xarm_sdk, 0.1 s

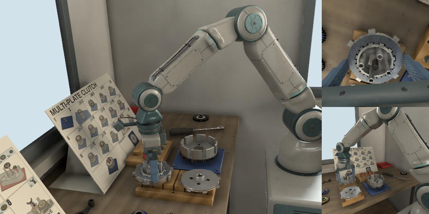R 508 252 891, 0 -1 -100, 39 -92 0, 107. Base. Camera 230 1056 1402, 27 -90 -35, -96 -26 -6
arm.set_servo_cartesian([507.6, 252.0, 891.2, 179.8, 0.3, 23.1])
arm.set_gripper_position(824)
base.move(0.0, 0.0, 0.0)

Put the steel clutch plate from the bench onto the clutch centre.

arm.set_servo_cartesian([507.7, 252.0, 891.0, 179.7, 0.4, 23.1])
arm.set_gripper_position(850)
base.move(-0.1, 0.0, 0.0)
